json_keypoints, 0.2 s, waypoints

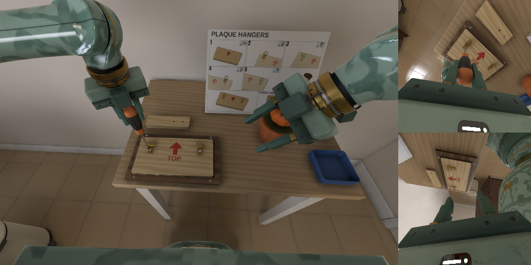R 347 -113 235, 5 59 -80, -93 -27 -25, 56. L 418 177 197, 1 0 -100, 44 -90 1, 29. Base. Head 1 54. Camera 140 2 515, 59 1 -80, 2 -100 0
{"right": {"points": [341.2, -184.5, 331.6, 382.5, -103.4, 244.7, 311.6, -123.6, 225.5]}, "left": {"points": [416.3, 176.9, 317.1, 428.4, 154.9, 197.2, 407.2, 198.8, 196.9]}, "base": [0.0, 0.0, 0.000], "head": [0.024, 0.935]}

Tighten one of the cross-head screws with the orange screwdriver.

{"right": {"points": [341.4, -183.3, 332.1, 382.5, -102.8, 244.5, 311.7, -123.5, 225.4]}, "left": {"points": [416.6, 172.8, 317.1, 427.9, 171.0, 197.2, 408.0, 174.7, 197.0]}, "base": [0.2, 0.0, 0.000]}
